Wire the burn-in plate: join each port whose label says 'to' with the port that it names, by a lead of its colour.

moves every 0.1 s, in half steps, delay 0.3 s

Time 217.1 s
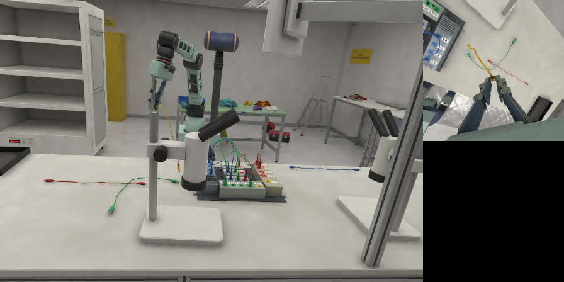C518 R442557545483598487436479426015e474512636

R575456528491564480500
R577456526491564478500
R577456520491564478500
R577454516491564476500
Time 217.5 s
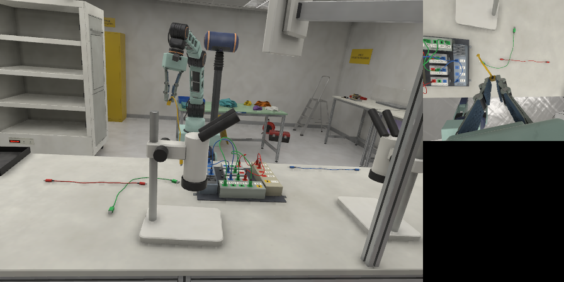C518 R457548553491599488407488466015e479508642

R576456512491562474500
R576454508489564469500
R574454504491564470500
R572456502494562468500
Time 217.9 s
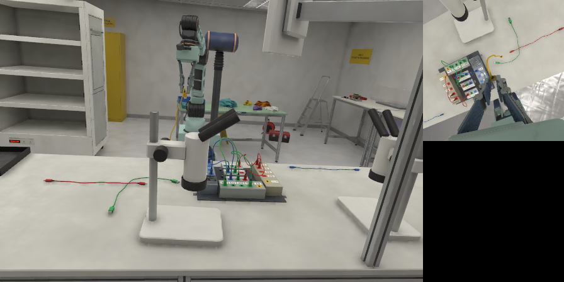C518 R474538558501599483401503514015e482505649

R568456495494560468500
R564456493496560468500
R561458491498558466500
R553462489498552468500
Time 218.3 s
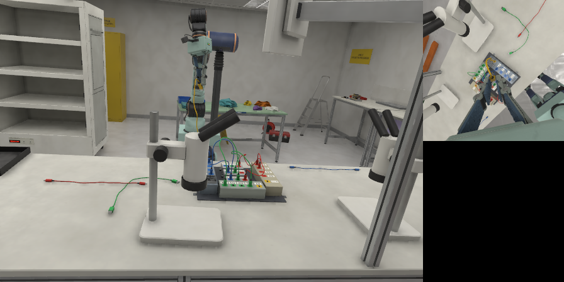C518 R490529559513596474422526557015e484503654

R543466488499546472500
R539468490499540476500
R531474489501534480500
R526478491501528482500
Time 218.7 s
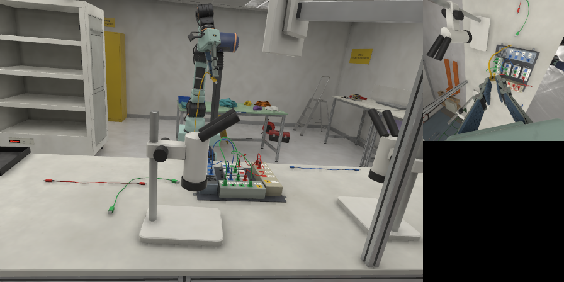C518 R503520558522591465460542582015e485502656

R518484491501522486500
R514486495503518488500
R510490496502512492500
R506494496500506496500
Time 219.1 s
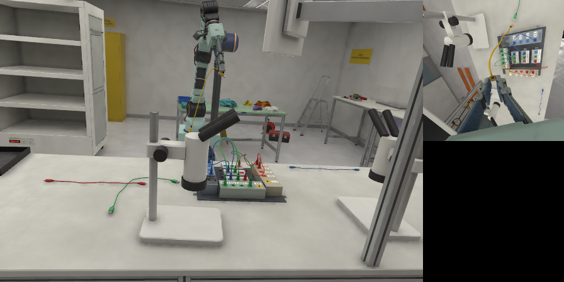C518 R509514556526588459487545588015e487503655

R502498498500502498500
hold
hold
hold
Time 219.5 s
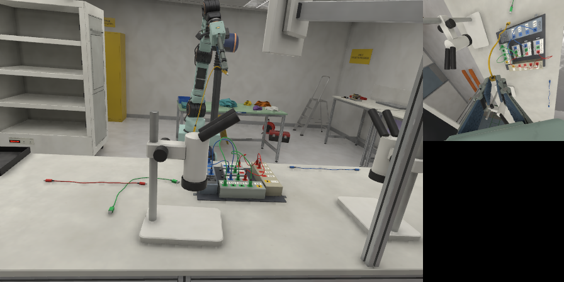C518 R512511554527586457501544590015e487503654

B500501500
B500504500
B500508500
B500512500
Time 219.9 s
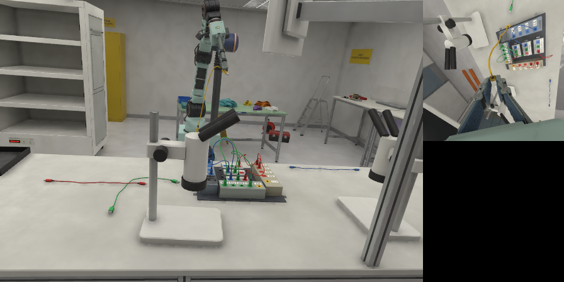C518 R512511554528586457502544590015e487503654

B500515500
B500519500
B500522500
B500525500
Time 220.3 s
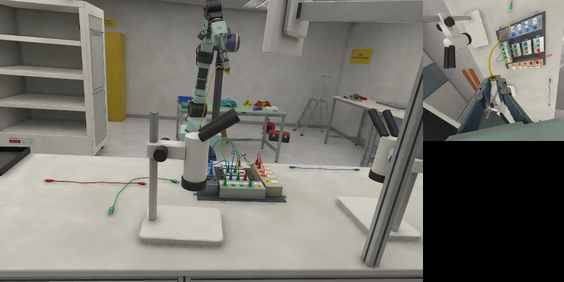C518 R515511555528586457502544590015e490503654

B500527500
B500530500
B500532500
B501534500
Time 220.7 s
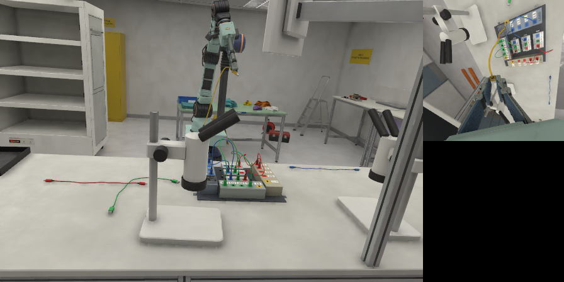C518 R523511555528586457502544590015e500503655

B501535500
B500537500
B500538500
B500539499
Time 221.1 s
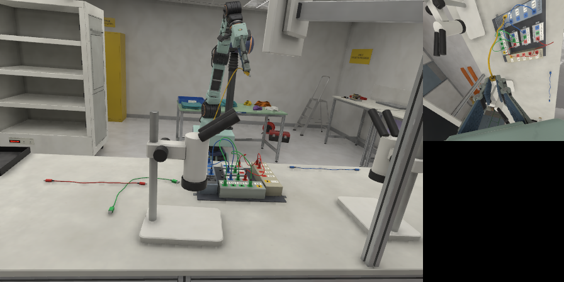C518 R538511557528586457502544590015e513503656

R502500500 B500539499
B500538500
B500539500
B500537500
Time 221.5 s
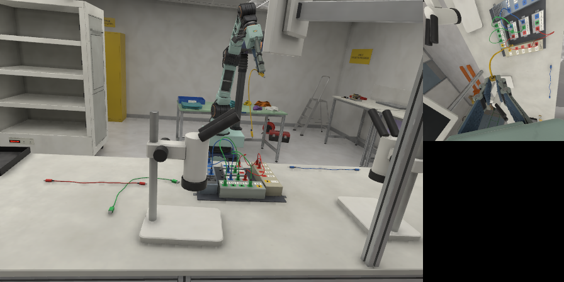C518 R555511558528586457502544590015e530503657

B500536500
B500534500
B500533500
B500531500
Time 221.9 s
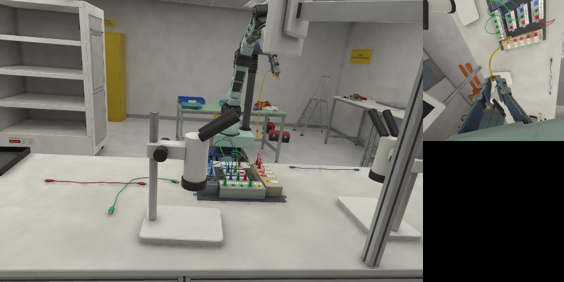C518 R570511559528586457502544590015e546503659

B501528500
B501525500
B500522500
B500520500
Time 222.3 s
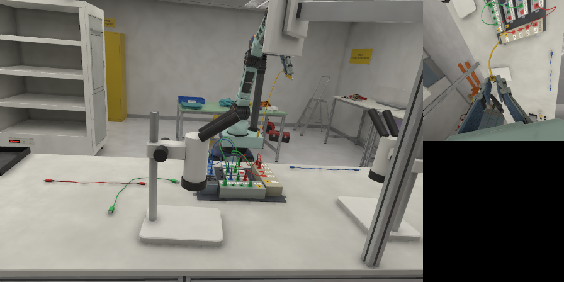C518 R584511560528586457502544590015e561503660

B500516500
B500513500
B500509500
B500505500
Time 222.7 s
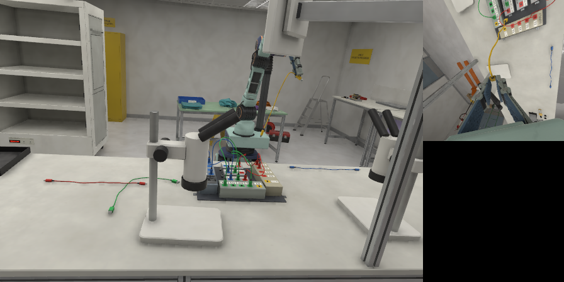C518 R596511561528586457502544590015e571503661

hold
hold
hold
hold
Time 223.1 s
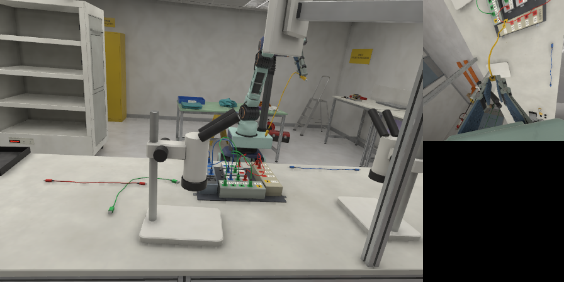C518 R600511562528586457502544590015e575503661

hold
hold
hold
hold
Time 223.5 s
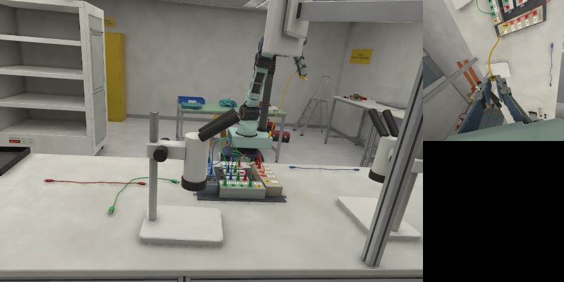C518 R600511562528586457502544590015e575503661

hold
hold
hold
hold
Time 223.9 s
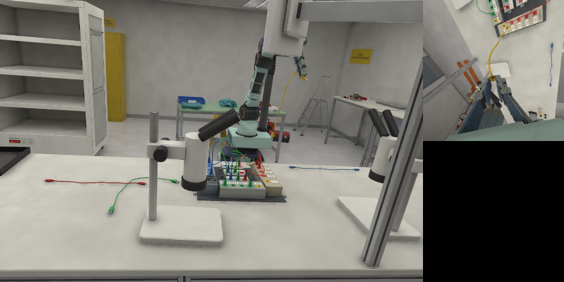C518 R600511562528586457502544590015e575503661

hold
hold
hold
hold
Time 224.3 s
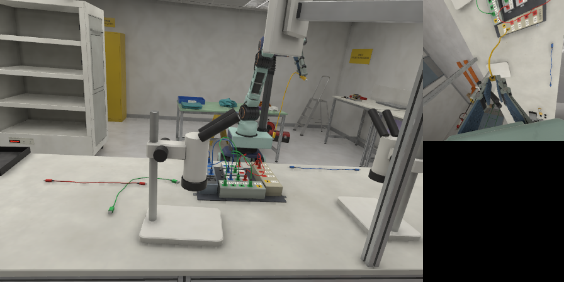C518 R600511562528586457502544590015e575503661

hold
R500500500502500498500
R500500500506500494500
R500502498508502492500
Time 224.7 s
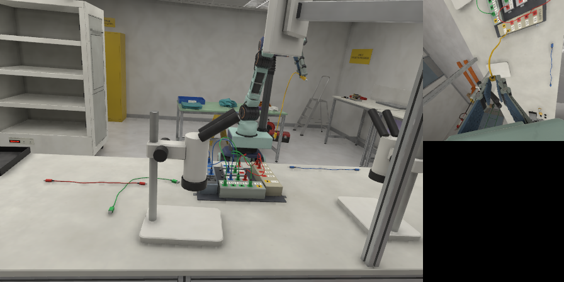C518 R600511562528586457502544590015e575503661

R502506498508504490500
R508510500507508486500
R516516503505510484500
R526522505507514484500
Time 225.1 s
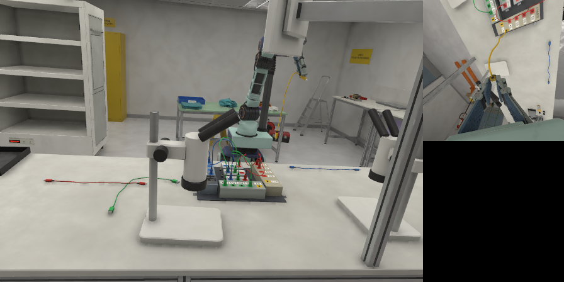C518 R600511561530587460504541591015e575504658

R536530506509516484500
R544538506511518482500
R550546508515520485500
R558552511517520487500
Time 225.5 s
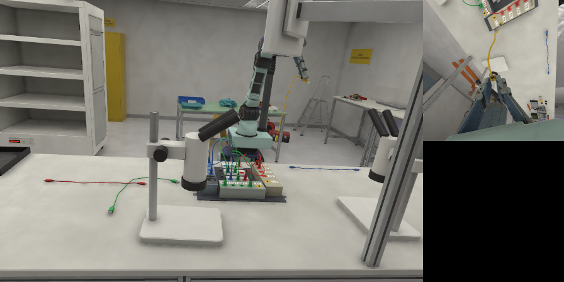C518 R603515562537585462515535593015e574503661

R567560513516518493500
R575566520516514497500
R585572524516510503500
R587574526516506505500
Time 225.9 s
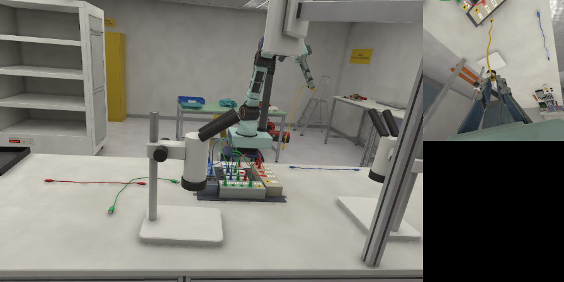C518 R614525564541584465531523592015e575502666

R583576526518502507500
R575576524518498509500
R561574517514496507500
R549576512514494507500
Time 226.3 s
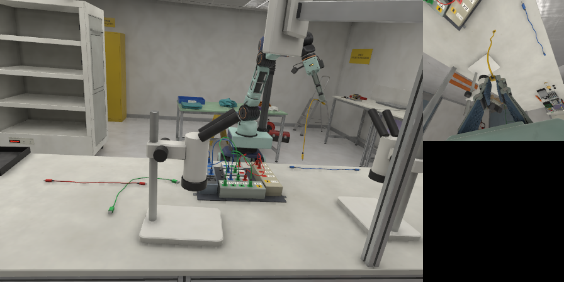C518 R632540568538588472539512591015e579502666

R532576506510494504500
R518576499508496504500
R502574492506498504500
R489570481504502504500
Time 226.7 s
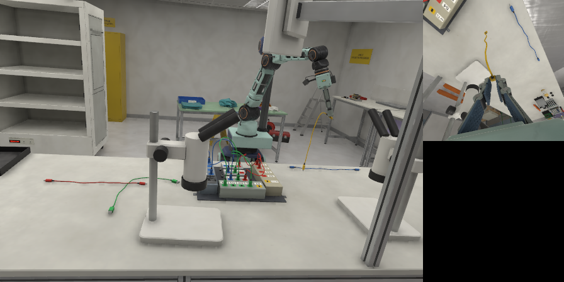C518 R646557572533593484536503593015e586505661

R469560471502506506500
R452554464502510508500
R438548455504514510500
R428542449503514512500
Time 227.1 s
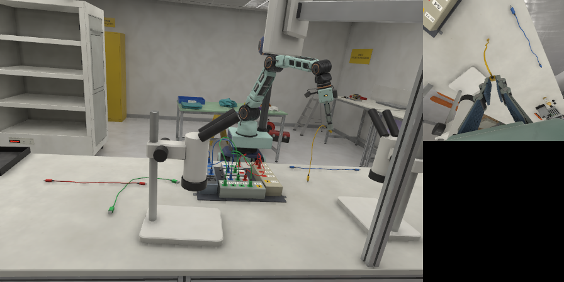C518 R647573570530595489535500594015e589508656

R424534446501512514500
R422526448501508518500
R422520452503504520500
R422516452505500522500
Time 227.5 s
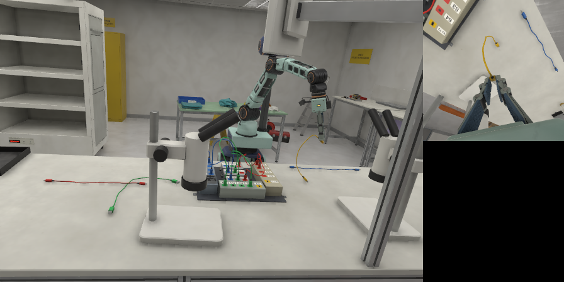C518 R635583561522597489543500590015e590511650

R422510452505494524500
R424506456503490526500
R424504460503484530500
R424504462502480532500
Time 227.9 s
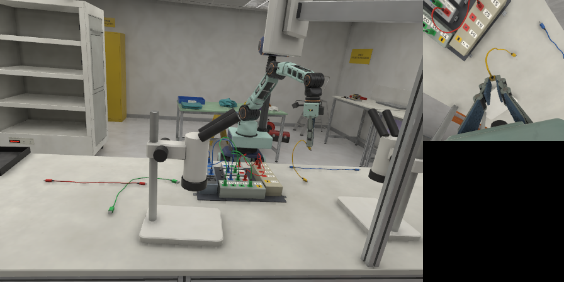C518 R618588550508599491546504589015e592517640

R424506464502476534500
R426508466502474534500
R427508469502472534500
R431510473504472534500
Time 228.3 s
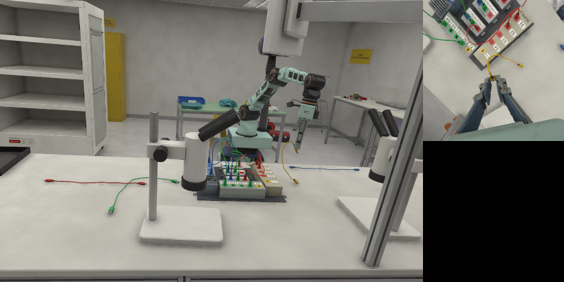C518 R601589541488599493534511593015e593525631

R435518475504474532500
R441524477503476530500
R443530479505478528500
R447534481505482526500
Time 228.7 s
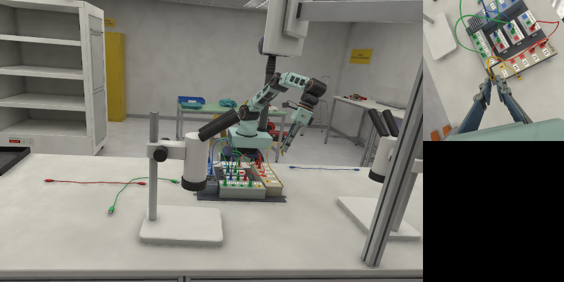C518 R585591534465593491511514598015e594531626

R453544484507486520500
R463554486509490516500
R476568491510498510500
R490578494508504504500
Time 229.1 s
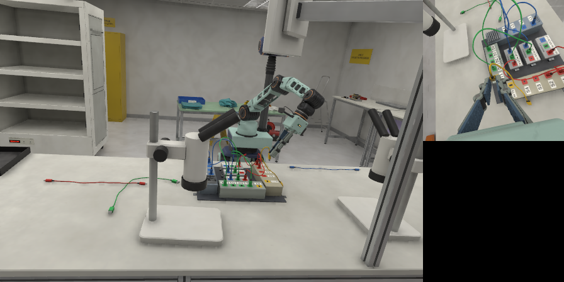C518 R573597529448584487493511599015e597534624

R498576496508504502500
R500570498508504500500
R500552500
R500528500
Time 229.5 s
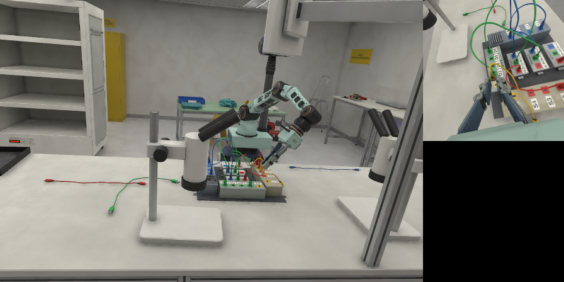C518 R567612527441581492490503599015e598543618

R502510502
hold
hold
R500498500500502500500
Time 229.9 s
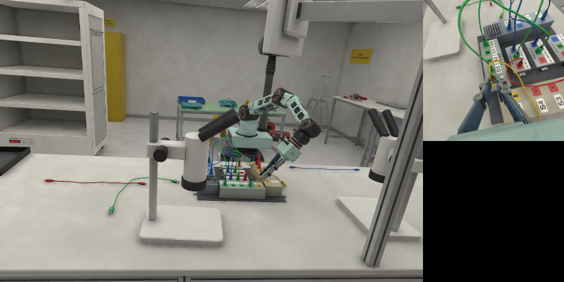C518 R567623526441581496492499600015e598550614

hold
hold
R498502500
R500504498502500500500
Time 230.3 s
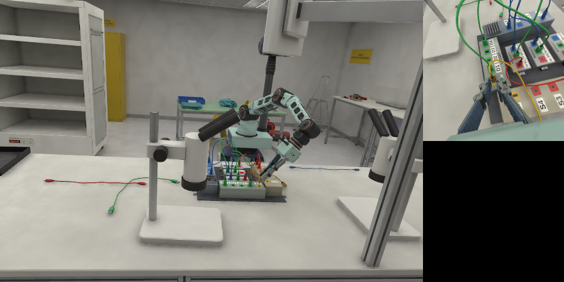C518 R567623526441581496492499600015e598550614

R502508496
R504510494
R502510496
R502510498
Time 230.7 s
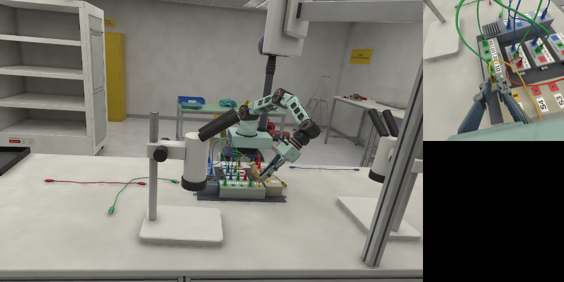C518 R567624526441581496492499600015e598551614

R500510500
R500510500
R500510500
R502512500
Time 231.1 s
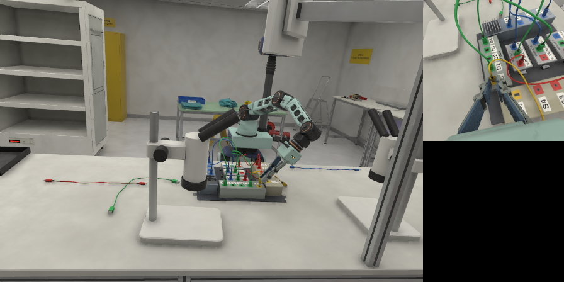C518 R567626525441581497492498600015e598553613

R502514500
R500516500
R500520500
R500522500
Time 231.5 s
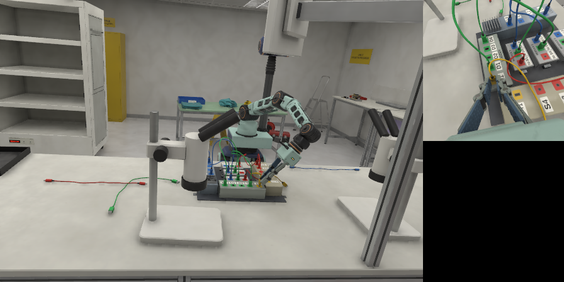C518 R567627525441581496492499600015e598554612

R500526500
R500528500
R500532500
R500530500
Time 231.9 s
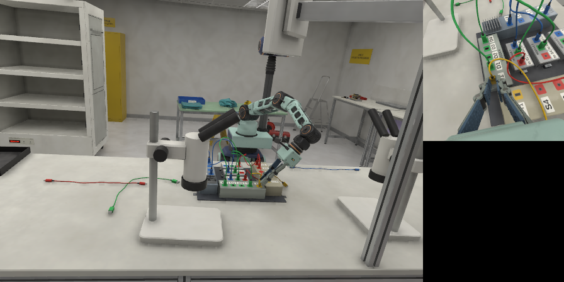C518 R568628525440580496492499600015e599555612

R500534500
R500538500
R500542500
R500504496502500498500
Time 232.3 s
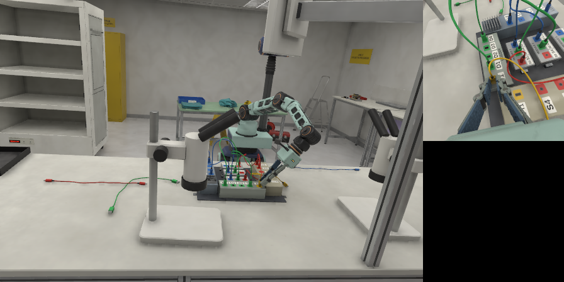C518 R568629525440580496492500600015e599555612

R500502498502500496500
hold
hold
hold
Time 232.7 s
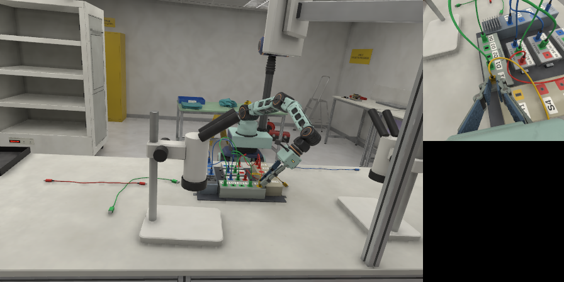C518 R567630525439579496492499600015e600556612

hold
R502502500502500498511
hold
hold
hold
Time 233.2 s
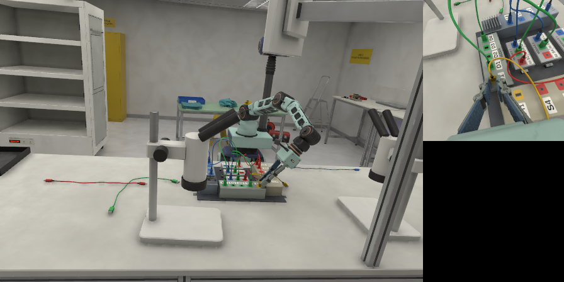C518 R567630525440580496492499600015e599555612

hold
hold
R516460501
R530418501
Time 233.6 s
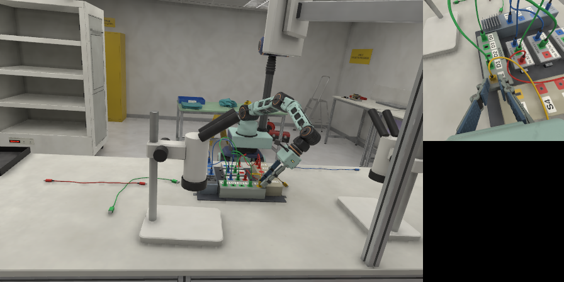C518 R568630525441580497492498600026e599555612

R528388501
R512384503
R502380502500500498500
R502382510502496494510
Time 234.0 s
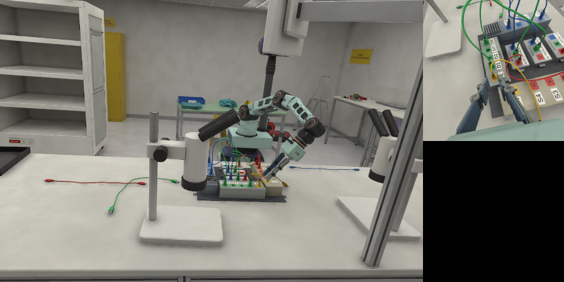C518 R571621525441580496492499600026e599553613

R503390528503488484500
R504406548503482474500
R508438574505478470500
R516476589508476468500
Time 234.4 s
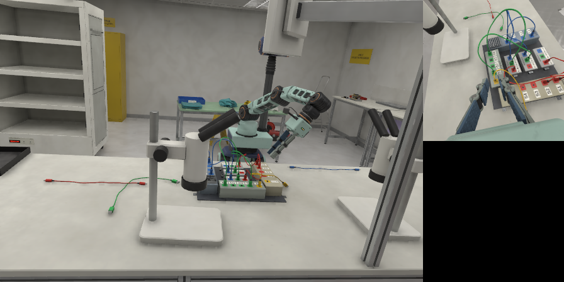C518 R573592527444583495489498599032e596548615

R532506590510476466500
R544520586510476466500
R557538565514474467500
R572554539516474467500
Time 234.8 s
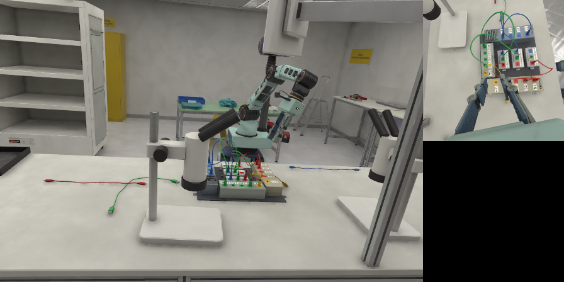C518 R576582544465593490472499596036e590522633

R579564518518476469500
R582568506517478471500
R576562502513482479500
R570556499507490486500
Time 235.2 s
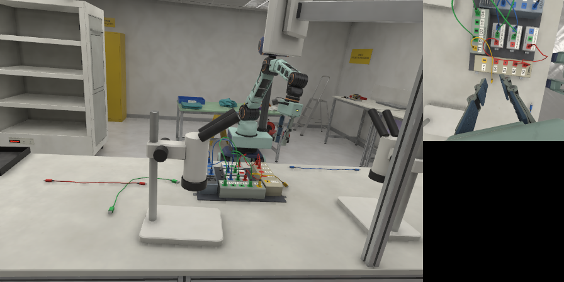C518 R590591556490599495453500588036e583512645

R546536500502496494500
hold
R500500500
hold
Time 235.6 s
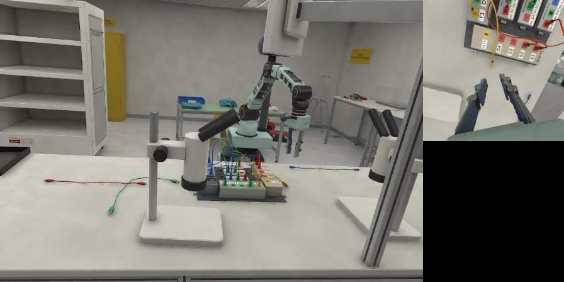C518 R606604556504600503443500582036e585517638

R504500500
R534498508502502498500
R571498515502504496500
R597498519504510494500
